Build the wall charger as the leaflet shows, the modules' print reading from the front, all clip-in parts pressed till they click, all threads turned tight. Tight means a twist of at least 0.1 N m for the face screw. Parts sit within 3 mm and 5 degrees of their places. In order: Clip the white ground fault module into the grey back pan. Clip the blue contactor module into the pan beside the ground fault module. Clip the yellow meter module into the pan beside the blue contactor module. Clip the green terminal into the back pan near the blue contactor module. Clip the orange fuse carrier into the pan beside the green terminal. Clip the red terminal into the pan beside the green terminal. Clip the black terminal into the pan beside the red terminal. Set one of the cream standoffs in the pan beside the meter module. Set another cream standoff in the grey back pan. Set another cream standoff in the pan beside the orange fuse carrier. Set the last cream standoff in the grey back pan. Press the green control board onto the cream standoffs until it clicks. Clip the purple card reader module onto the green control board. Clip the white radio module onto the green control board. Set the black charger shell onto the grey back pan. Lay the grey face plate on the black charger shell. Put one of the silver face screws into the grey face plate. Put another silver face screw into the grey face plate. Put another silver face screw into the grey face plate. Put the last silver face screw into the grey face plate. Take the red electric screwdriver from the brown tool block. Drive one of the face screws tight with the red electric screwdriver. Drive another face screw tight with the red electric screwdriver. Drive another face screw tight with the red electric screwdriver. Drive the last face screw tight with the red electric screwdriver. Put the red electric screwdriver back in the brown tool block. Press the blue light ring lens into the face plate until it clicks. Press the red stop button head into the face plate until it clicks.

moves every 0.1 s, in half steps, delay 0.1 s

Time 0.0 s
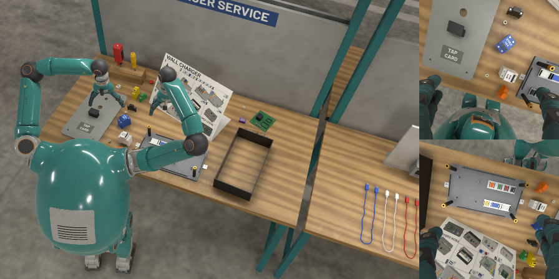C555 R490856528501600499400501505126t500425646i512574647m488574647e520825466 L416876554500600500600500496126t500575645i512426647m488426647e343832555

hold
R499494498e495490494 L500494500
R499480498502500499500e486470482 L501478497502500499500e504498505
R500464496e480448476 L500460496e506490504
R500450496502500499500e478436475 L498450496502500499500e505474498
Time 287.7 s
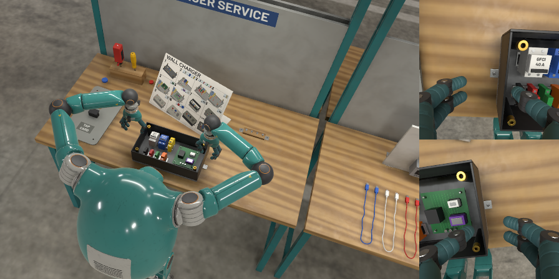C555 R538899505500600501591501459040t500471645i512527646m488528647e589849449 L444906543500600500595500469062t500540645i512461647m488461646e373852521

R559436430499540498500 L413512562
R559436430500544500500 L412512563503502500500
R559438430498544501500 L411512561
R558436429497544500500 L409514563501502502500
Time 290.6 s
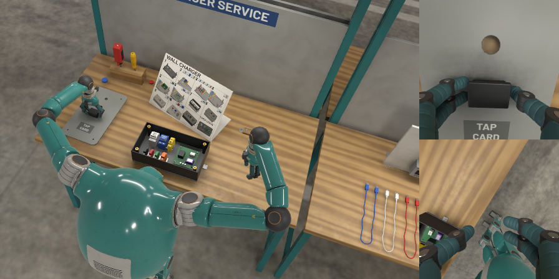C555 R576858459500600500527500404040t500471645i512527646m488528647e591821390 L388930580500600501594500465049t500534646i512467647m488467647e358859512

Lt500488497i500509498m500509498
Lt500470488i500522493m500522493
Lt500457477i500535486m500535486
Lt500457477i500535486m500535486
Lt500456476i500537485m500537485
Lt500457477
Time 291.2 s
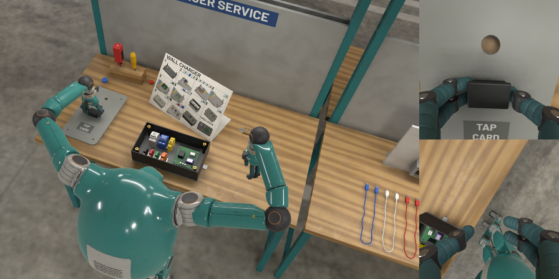C555 R576858459500600500527500404040t500471645i512527646m488528647e591821390 L388930580500600501594500465043t500529645i512469646m488469646e358859512

L500494500
L500478500
L500454500500496500500
L501424502500488500500
L506400498500482500500
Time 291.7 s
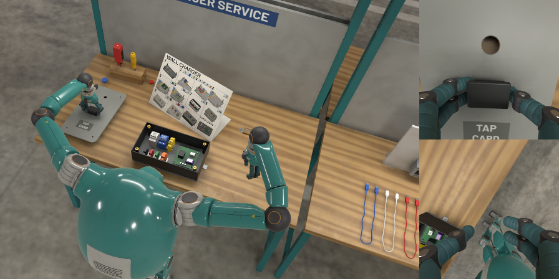C555 R576857459500600500527500404040t500471645i512527646m488528647e591821389 L387923580500600501594500467043t500529645i512469646m488469646e358857512

L519394489500476500500
L539404478500470500500
L561430464499468498500
L582458455499466498500e509480505
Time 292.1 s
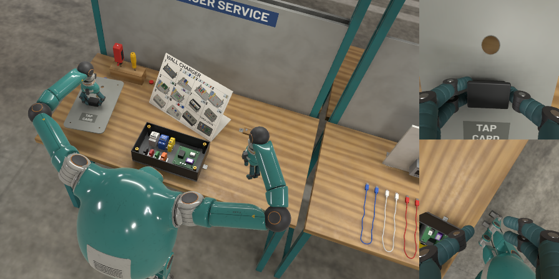C555 R576857459500600500527500404040t500471645i512527646m488528647e591821389 L394902577500600501599500486043t500529645i512469646m488469646e357849512

L593480449500462500500e515490511
L596492446500460500500e520498515
L595500445497460500500
L594494448499458498500
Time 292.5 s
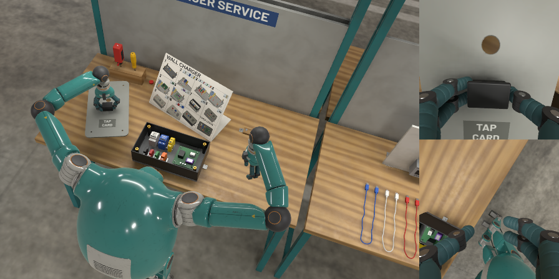C555 R576858459500600500527500404040t500471645i512527646m488528647e591821390 L414899566500600501599500515043t500529645i512469646m488469646e360847514

L596498446499456498500
L597498445499456498500
L596496446500456500500
L594496448500456500500
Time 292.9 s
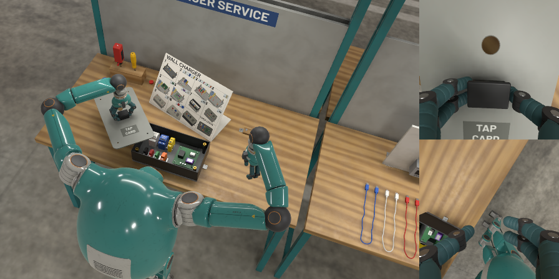C555 R576858459500600500527500404040t500471645i512527646m488528647e591821390 L435899554500600500589500546043t500529645i512469646m488469646e368848519

L594498448499458498500
L596498446499458498500
L594496448498458501500
L596496446498460501500
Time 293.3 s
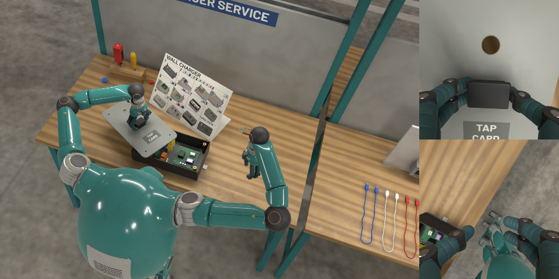C555 R576858459500600500527500404040t500471645i512527646m488528647e591821390 L457899543500600500570500571043t500529645i512469646m488469646e383850525

L596496446499462498500
L593498446499466498500
L593498446500468500500
L594498448500470500500
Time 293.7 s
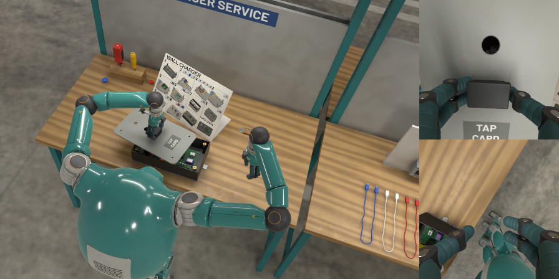C555 R576858459500600500527500404040t500471645i512527646m488528647e591821390 L478899531500600499548501588043t500529645i512469646m488469646e402851528

L584504454500476500500
L567514462500484500500
L540520477500490497500
L515520490
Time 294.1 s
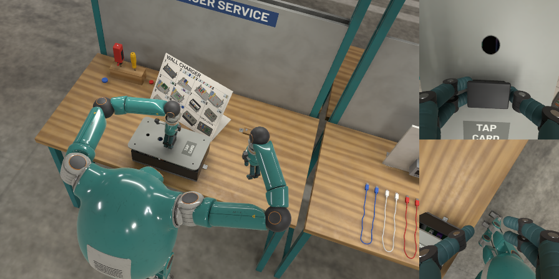C555 R577858459500600500527500404040t500471645i512527646m488528647e591821390 L495902522500600500533500594043t500529645i512469646m488469646e420852527

L500514497500498500500
hold
L500496500
hold
hold
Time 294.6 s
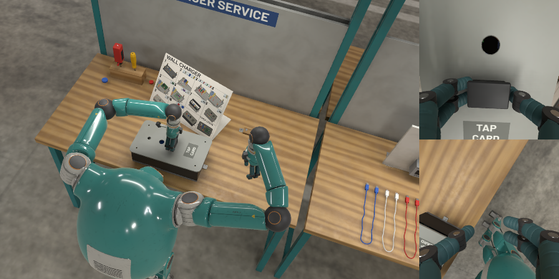C555 R576858459500600500527500404040t500471645i512527646m488528647e591821390 L496904522500600500531500595043t500529645i512469646m488469646e422854526

hold
E508499
E531498
E559496
E577495
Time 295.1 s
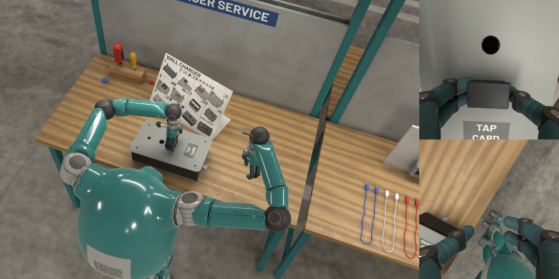C555 R576858459500600500527500404040t500471645i512527646m488528647e591821390 L496904522500600500532500595043t500529645i512469646m488469646e422854526

E573495
E550496
hold
hold
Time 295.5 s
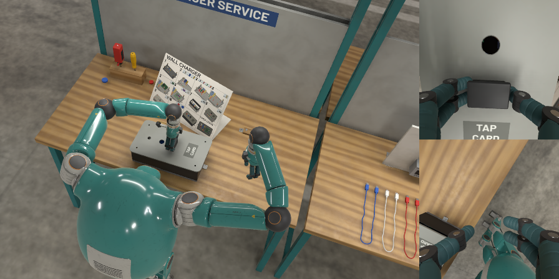C555 R576858459500600500527500404040t500471645i512527646m488528647e591821390 L496904522500600500532500595043t500529645i512469646m488469646e422854526

hold
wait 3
L500498500
L501500502501500502500
L499502504501500504500
